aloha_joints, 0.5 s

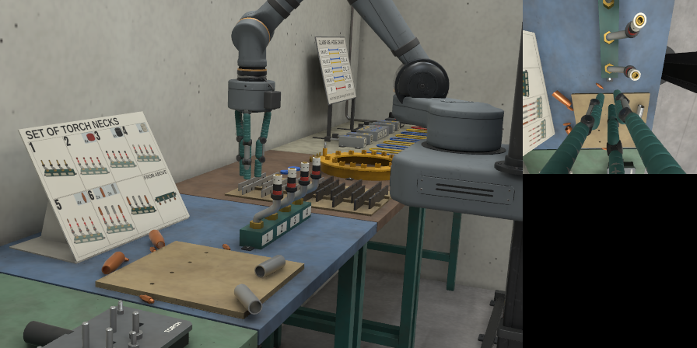R joints 45 -61 28 109 -13 50 -129, 508 -14 168, 0 0 -100, -74 -67 0, 23. Torso joints 887. Base. Camera -125 1324 475, 40 -89 -21, -91 -42 3
[0.779, -1.061, 0.491, 1.900, -0.235, 0.879, -2.252, 0.18, 0.887, 0.000, 0.000, 0.000]

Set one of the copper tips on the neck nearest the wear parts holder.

[0.762, -1.075, 0.701, 1.861, -0.178, 0.671, -2.516, 0.18, 0.887, 0.000, 0.000, 0.000]
